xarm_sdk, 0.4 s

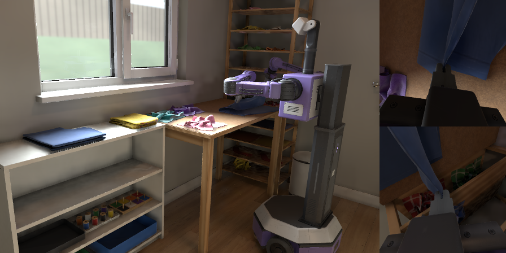R 535 -465 969, 48 -32 -82, 87 2 50, 3. L 531 -45 881, 48 -22 -85, -87 -2 -49, 4. Base. Camera -583 1818 1243, 62 -75 -25, -76 -64 3
right.set_servo_cartesian([534.5, -465.0, 969.3, 148.7, 16.5, 81.6])
right.set_gripper_position(23)
left.set_servo_cartesian([530.6, -44.6, 880.5, -150.0, -11.9, -95.2])
left.set_gripper_position(32)
base.move(0.0, 0.0, 0.0)

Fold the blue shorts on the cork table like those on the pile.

right.set_servo_cartesian([479.3, -467.2, 913.4, 143.4, 15.8, 82.2])
right.set_gripper_position(47)
left.set_servo_cartesian([502.7, -44.2, 851.5, -143.3, -9.7, -93.7])
left.set_gripper_position(46)
base.move(0.1, 0.0, 0.0)
